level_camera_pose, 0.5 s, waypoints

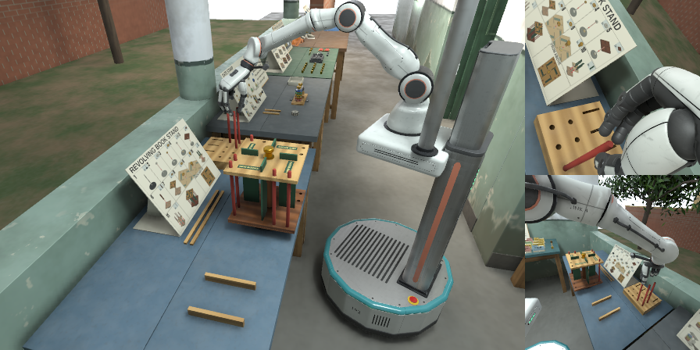R -137 571 1415, 0 100 0, -90 0 -44, 22, tips 21 45 177, 34 88 178, 9 88 178, -14 57 94, -30 55 84. Base. Camera 816, -1 55 84, 100 1 0
R466643604500600500410500456022t500500500i500500500m500500500r500500500l500500500 B500500500

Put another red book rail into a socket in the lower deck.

R466643604500600500410500456012t500505500i500495500m500495500l500501499
